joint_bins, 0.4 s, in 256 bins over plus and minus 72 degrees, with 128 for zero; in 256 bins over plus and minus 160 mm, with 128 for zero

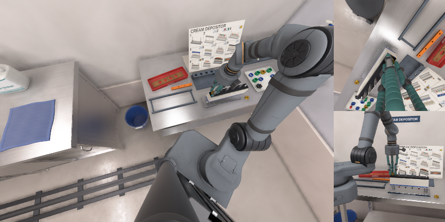R joints 4 -40 19 120 -12 48 167, 463 173 146, 0 0 -100, -61 80 0, 28. Torso joints 738. Base. Camera -15 201 766, 29 21 -93, 59 -81 0

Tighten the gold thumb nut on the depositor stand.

130 125 129 127 128 129 99 86 128 128 128 128
